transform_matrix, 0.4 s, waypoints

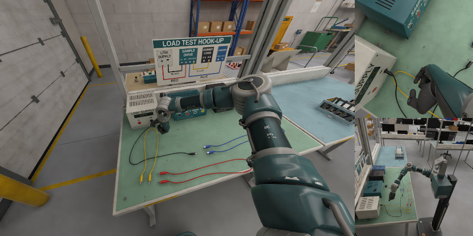R 631 -29 93, 28 69 -66, 9 -71 -70, 7, tips 17 31 106, 18 63 108, 7 43 74, -10 41 65, -21 39 59. Base. Head -16 42. Camera 135 -26 605, 71 -20 -67, -27 -96 0
matrix: 0.955 0.092 0.283 0.631 -0.137 -0.708 0.693 -0.029 0.264 -0.700 -0.664 0.093; gripper: 0.007; thumb: 0.017 0.031 0.106; index: 0.018 0.063 0.108; middle: 0.007 0.043 0.074; ring: -0.010 0.041 0.065; little: -0.021 0.039 0.059
base: 0.000 0.000 0.000
head: -0.277 0.734

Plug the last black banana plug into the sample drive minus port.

matrix: 0.833 -0.204 0.514 0.612 -0.449 -0.792 0.414 -0.053 0.323 -0.576 -0.751 0.088; gripper: 0.008; ring: -0.010 0.041 0.066; little: -0.021 0.039 0.060
